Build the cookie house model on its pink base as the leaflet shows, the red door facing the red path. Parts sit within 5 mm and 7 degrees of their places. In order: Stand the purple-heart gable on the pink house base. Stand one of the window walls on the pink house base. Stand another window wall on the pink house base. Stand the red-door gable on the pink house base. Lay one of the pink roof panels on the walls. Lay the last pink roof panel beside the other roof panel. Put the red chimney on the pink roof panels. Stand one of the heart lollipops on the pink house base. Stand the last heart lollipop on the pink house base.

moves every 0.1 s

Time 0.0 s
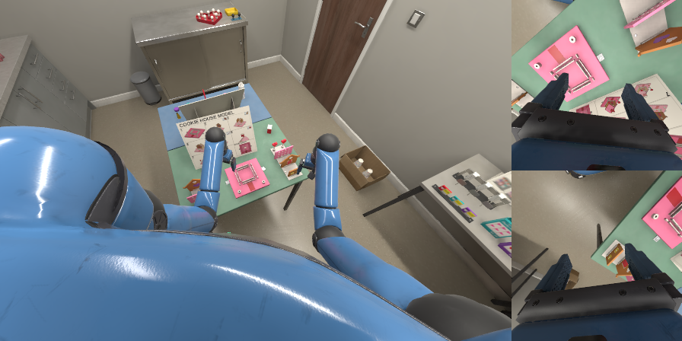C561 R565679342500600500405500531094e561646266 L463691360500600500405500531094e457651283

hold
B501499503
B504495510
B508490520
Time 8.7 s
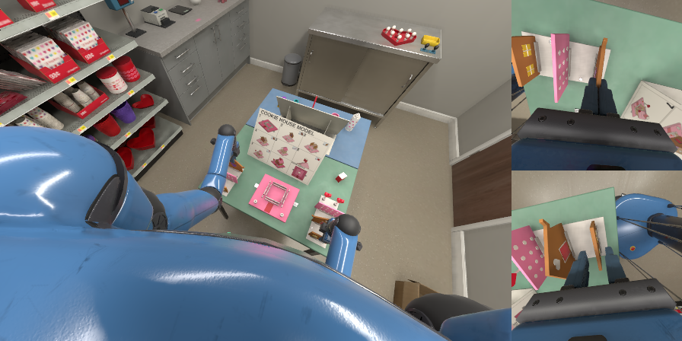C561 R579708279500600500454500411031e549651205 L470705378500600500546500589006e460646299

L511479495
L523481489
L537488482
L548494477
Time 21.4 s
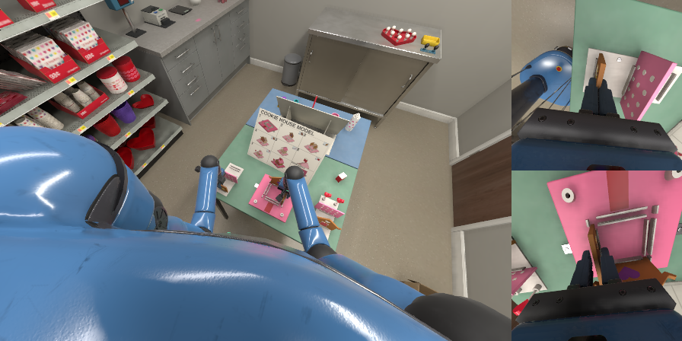C561 R542715331500600500411500546019e554651252 L453717345500600500546500589006e456654265

R501478499500499500500 L508479500500495500500
R502473497500497500500 L520479499499489500500
R509474492500491500512 L532484498499482500500
R519478485500484500500 L541492498500475500500
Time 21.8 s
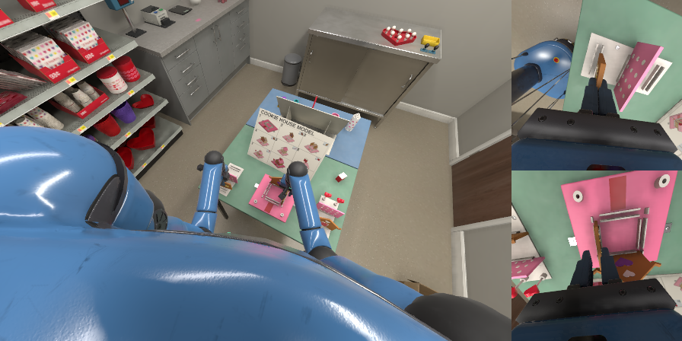C561 R544704330500600500408500540019e555651250 L461709345500600499530501595006e456654265

R526485479500478500500 L544497498500471500500
R529490477500473500500 L543498498500469500500
R530493477499471499500 L541499498500469499500
R528495478499471499500 L539500498500469499500
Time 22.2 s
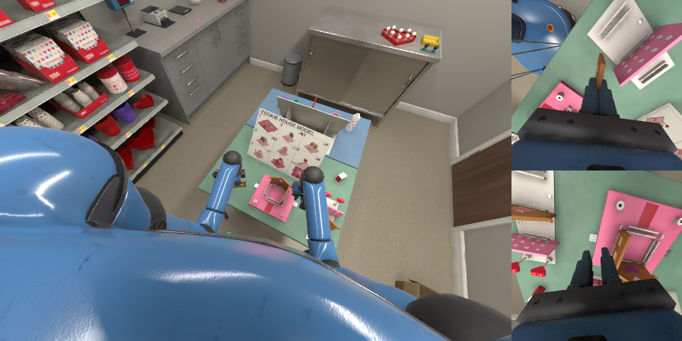C561 R556699320500600500400500502019e558653241 L480708344499600499485500599006e457654268

R526496479500471500500 L538500498500469499500
R525496480500471500500 L538499498500469500500
R526495480500471499500 L540499498500469500500
R526495479500471499500 L542499498501469499500
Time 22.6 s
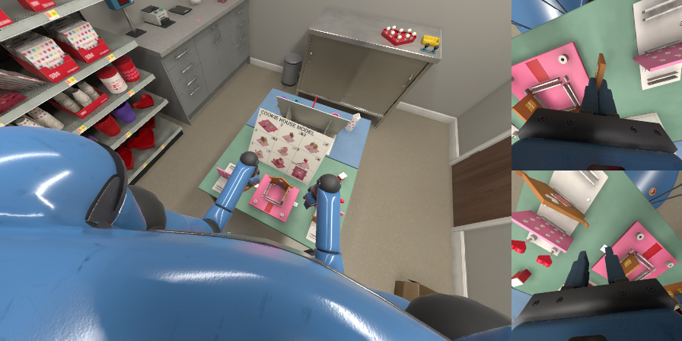C561 R568697311500600501409500459031e559654233 L498708343499600499441500581006e462653272

R527495478500470499500 L543499498501471499500
R528495478500470499500 L542499498500474500500
R529494478500473499500 L535502498500479500500
R528495478499476500500 L523508499500486499500
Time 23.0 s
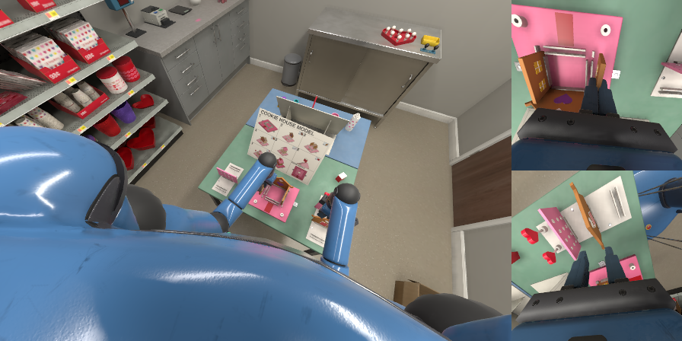C561 R580694301500600501435501424031e558654226 L515708342499600500414499552006e468652278

R523499481499481500500 L511509499500493499500
R514506488500488499500 L504504500500497499500
R507507494500493499500 L500500500
hold
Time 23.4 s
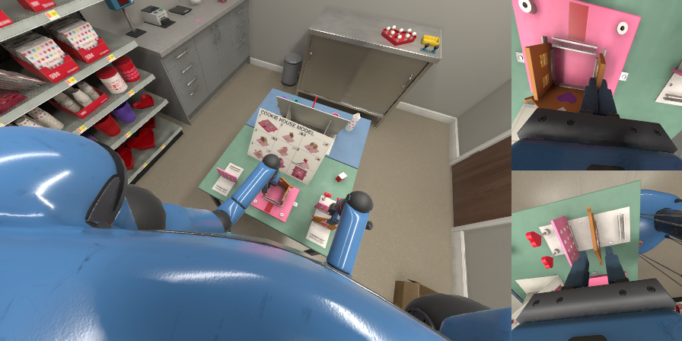C561 R587696296500600501453500412031e556654224 L519711342500600500411500546006e470651279

R500501500
hold
hold
R501507501 L501503501
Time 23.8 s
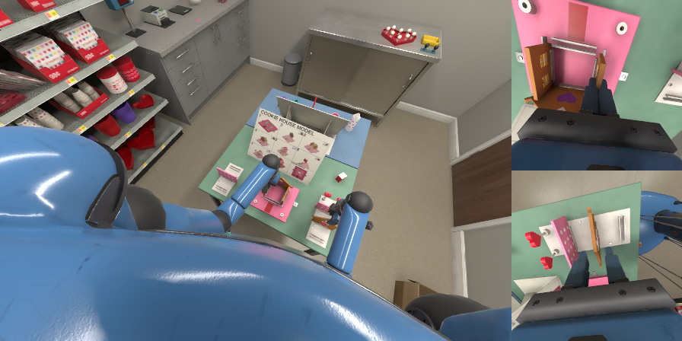C561 R587696295500600500453500412031e556654223 L518711342500600500411500546006e469651279

R502515502 L502506503500501500500
R501518501 L502507503
R500518500 L501507501
R500517500 L500508500
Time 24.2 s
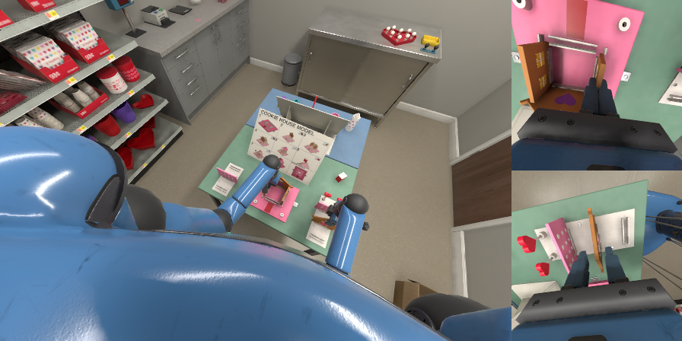C561 R588704296500600500453500412031e556654223 L519714343500600500411500546006e470651280

R500515500 L500508500
R500509500
hold
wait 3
R500500500500499500469 L500501499500500500513
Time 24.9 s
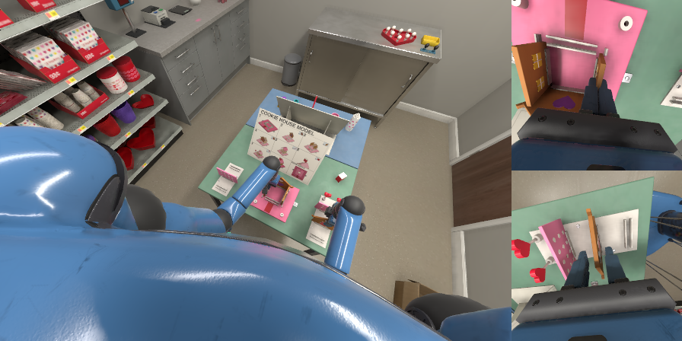C561 R588708296500600501453500412031e556654223 L519716343500600500411500546006e470651280

hold
hold
R500499500
hold
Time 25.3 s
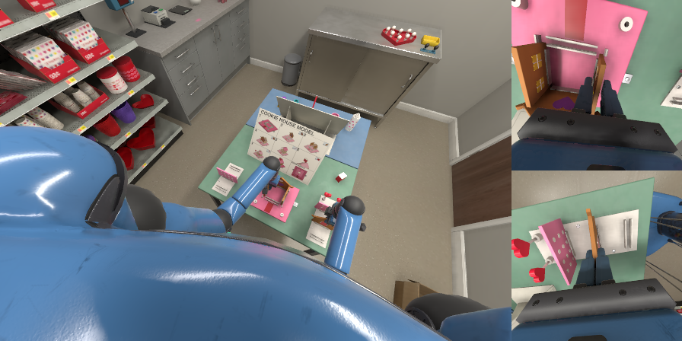C561 R588708296500600500454500411007e556654223 L519716343500600500411500546019e470651280

hold
R499494500 L500494500
R499483500 L500486500
R492478500 L499479501500501500500
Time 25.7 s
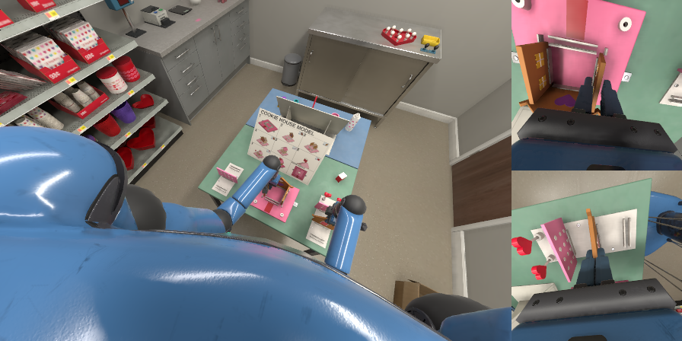C561 R588704296500600501454501411006e556654223 L519713343500600500411500546019e470651280

R478480500 L498474501500502500500
R462486501 L490475504500505499511
R448492502 L477482509500510498500
R441497504 L464489514501516497500
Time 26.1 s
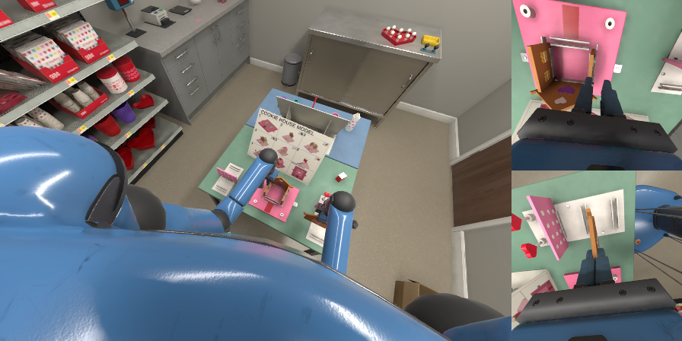C561 R572698297501600500454501411006e556654219 L514703345502600500416501554019e468651280

R440499508 L455495518502521495500
R444499514 L452500519502525494500
R450500521 L454501519502527494500
R454500529 L456500518502528494500
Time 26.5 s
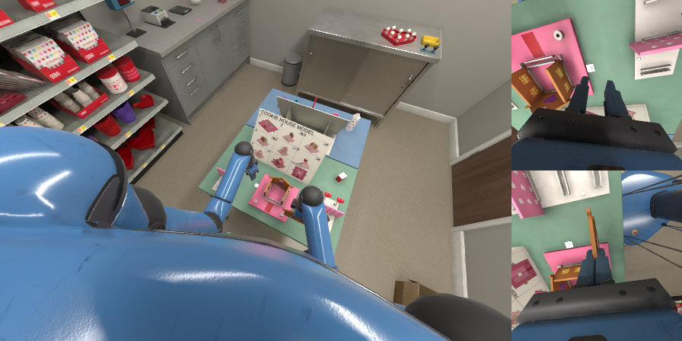C561 R548698302501600501454501411006e559654225 L494702353511599501441506581030e462652278

R455500537 L458500517502528494500
R458500541 L459501516502528494500
R462499541500500500500 L458501515502528494500
R470502533 L458500516502528494500
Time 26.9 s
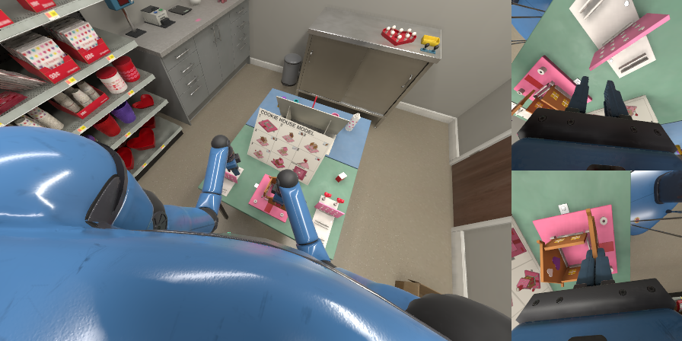C561 R529698319501600500454500411006e553652244 L475702360521598497481507598030e457651283

R482508520 L457500516502528494500
R492508509 L455499516503528494500
R498504503 L453499516503527494500
L456502515502523495500
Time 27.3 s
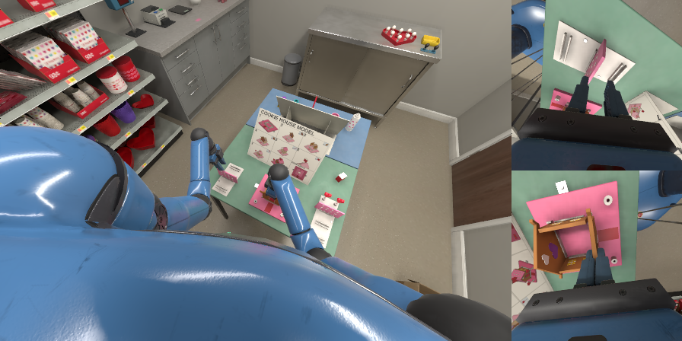C561 R524701325500600500454500411006e551651250 L455703368528595490524504597030e451648295

L464507513501518496500
L474513509501513498500
L486518505501509499500
L494515502501506499500
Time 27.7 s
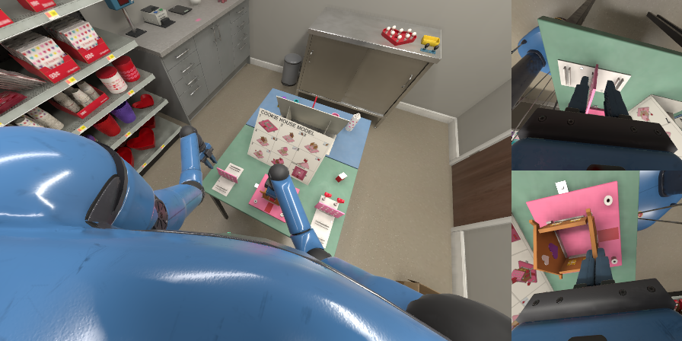C561 R524701324500600500454500411006e551651249 L443708372530594484545501590030e445643304

L498506500
L501501499
R500499500
hold
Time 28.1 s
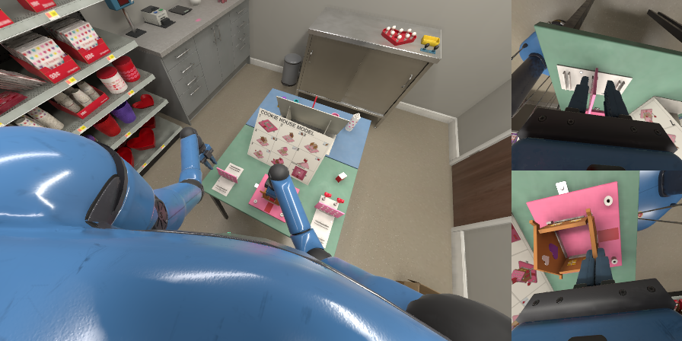C561 R524701325500600500454500411006e551651250 L442710372530594484547500589030e444642305

hold
R501502502
R502505504500500501500
R502507504
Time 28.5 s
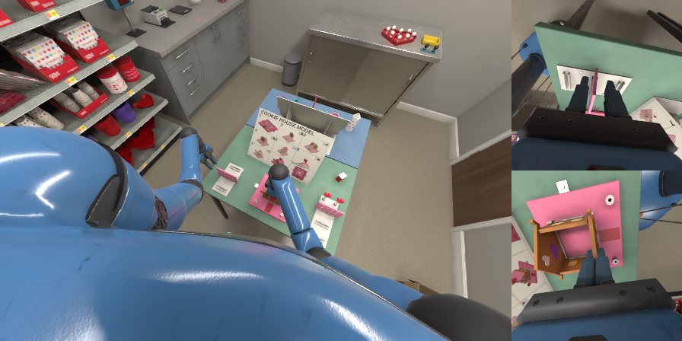C561 R524702326500600500454500411006e551651250 L442710372530594484546500589030e445642305

R501508501
R500508500
R500507500
R500504500
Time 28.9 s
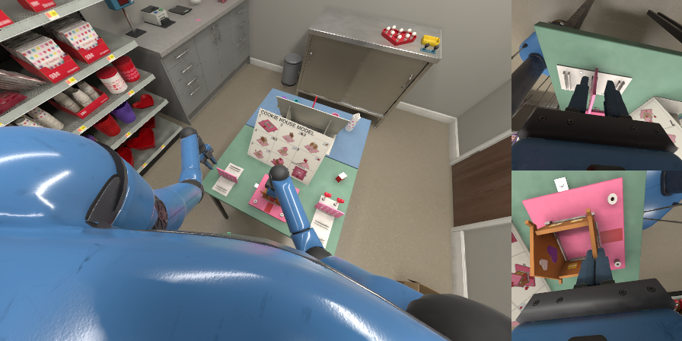C561 R525706326500600500454500411006e551651250 L442710372530594484546500589030e445642305

hold
hold
R500500500500500500513
hold
hold
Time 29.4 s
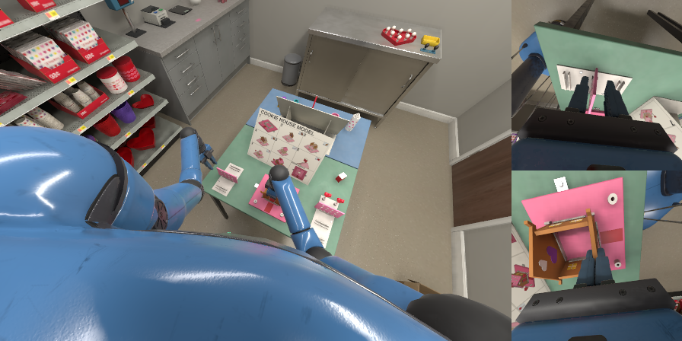C561 R525706326500600500454500411013e551651251 L442710372530594484546500589030e444642305

hold
hold
R500500499
R500495499
R500486500
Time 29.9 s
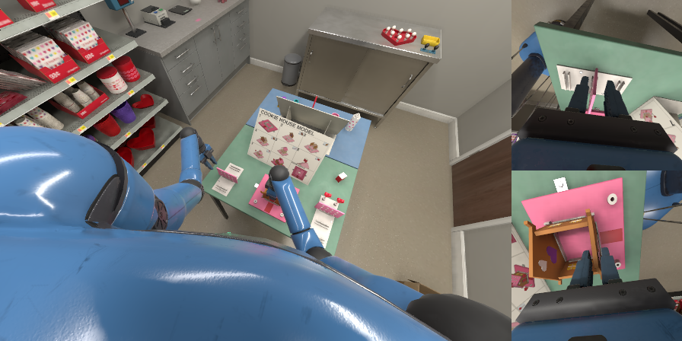C561 R525705326500600500454500411019e551651250 L442710372530594484546500589030e445642305

R500477500
R501472500
R508475499500500500511
R519482496
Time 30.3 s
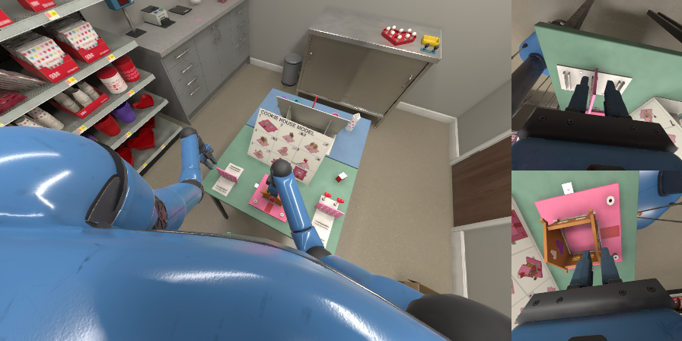C561 R526694326500600500454500411019e551651251 L442710372530594484546500589030e445642305

R533492493
R547501490
R556506489
R559509488
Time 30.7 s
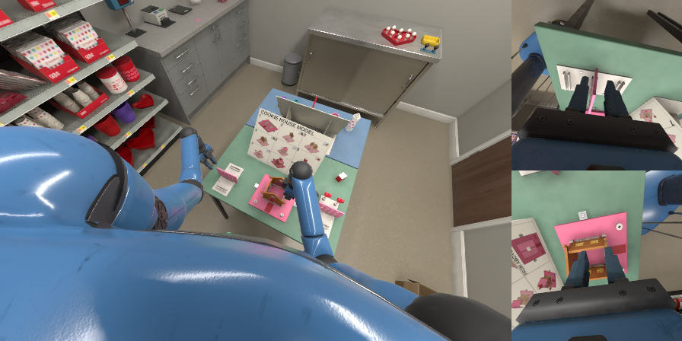C561 R545693322499600500454500411030e556652245 L442710372530594484546500589030e445642305

R559510488
R559510489
R559510489
R559510488
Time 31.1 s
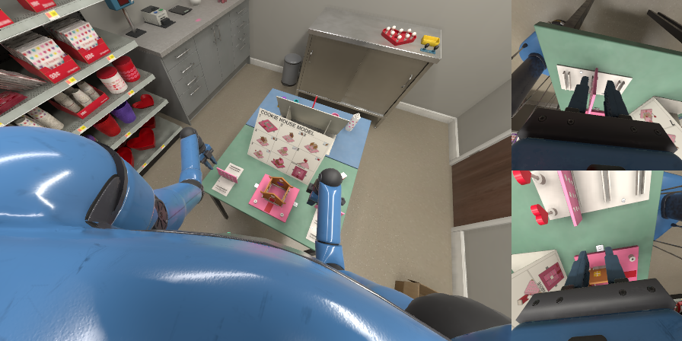C561 R572698317499600500454500411030e560653239 L442710372530594484546500589030e445642305

R556509489
R552508490
R540510492500500498500
R524513496
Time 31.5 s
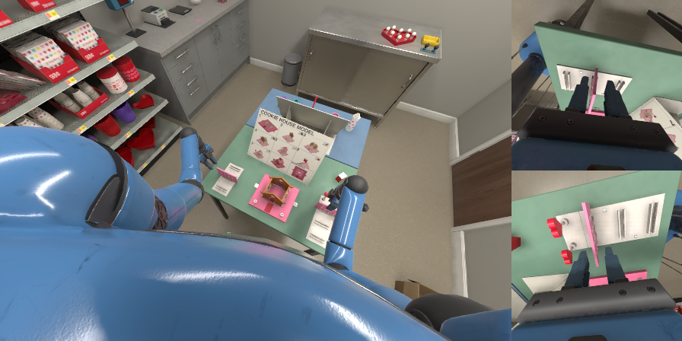C561 R593702313499600500454500411030e563653239 L442710372530594484546500589030e444642305

R511511498
L499500500
hold
hold
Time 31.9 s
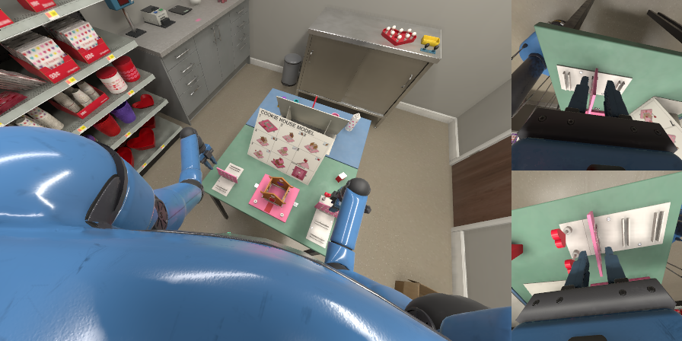C561 R596705312500600500454500411030e564653239 L442710372530594484546500589030e445642305

R501500500
R501506500
R501516501
R501522501
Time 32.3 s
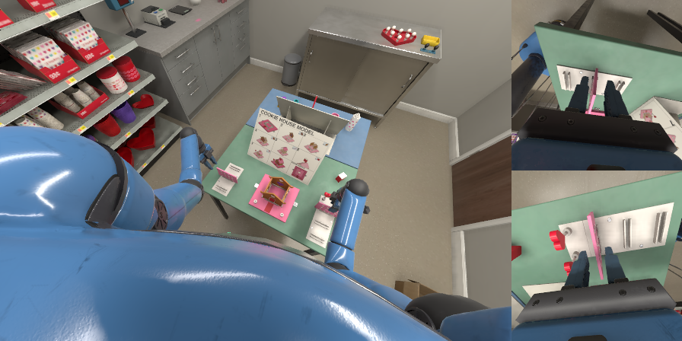C561 R597708313500600500454500411030e563653240 L442710372530594484546500589030e444642305

R500523500
R500517500
R500507500
R500501500
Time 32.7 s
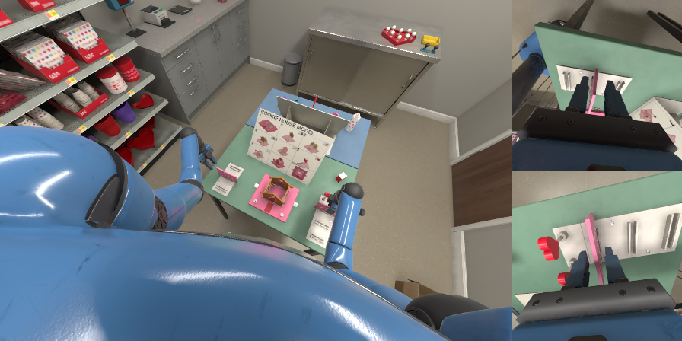C561 R597716313500600500454500411030e564653240 L442710372530594484546500589030e444642305

hold
hold
R500500500500500500470
hold
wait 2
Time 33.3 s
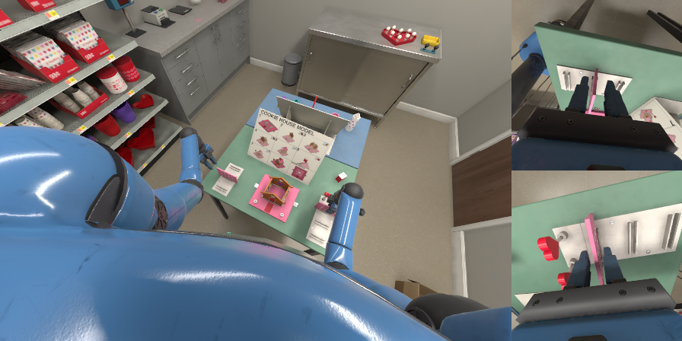C561 R597716313500600500454500411019e564653240 L442710372530594484546500589030e444642305

hold
hold
R500494500
R499484500500501501500
